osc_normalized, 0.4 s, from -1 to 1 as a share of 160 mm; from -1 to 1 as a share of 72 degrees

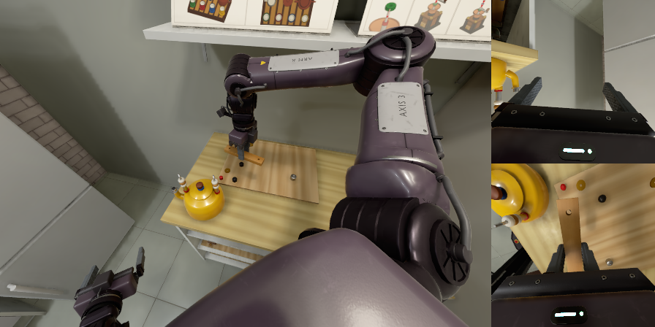R 478 -292 217, 0 0 -100, 44 -90 0, 28. L 426 202 85, 88 -9 -47, 16 98 9, 110. Base. Head -35 48. Camera 118 -47 648, 55 -38 -74, -57 -82 0

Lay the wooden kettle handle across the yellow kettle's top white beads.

[0.263, 0.464, 0.087, -0.005, 0.004, 0.217, 0.97, 0.000, 0.003, 0.000, 0.000, 0.000, 0.000, -1.00, 0.000, 0.000, 0.000, 0.000, 0.000]
